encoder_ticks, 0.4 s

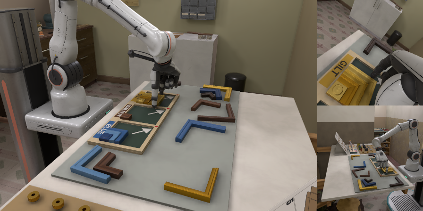R joints 5 6 116 11 87 -138, 455 88 42, -8 -2 -100, -7 100 -2, 73, tips 21 2 177, 21 130 178, 9 62 98, -14 58 87, -31 56 78. Torso joints 389. Base. Camera 767 -878 472, -28 86 -42, 95 31 0
2103,2119,3363,2178,3033,476,73,21,2,177,21,130,178,9,62,98,-14,58,87,-31,56,78,389,0,0,2048

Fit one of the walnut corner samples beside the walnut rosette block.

2104,2102,3343,2156,3071,483,71,21,4,177,21,128,178,9,62,105,-14,57,94,-29,55,85,389,0,0,2048
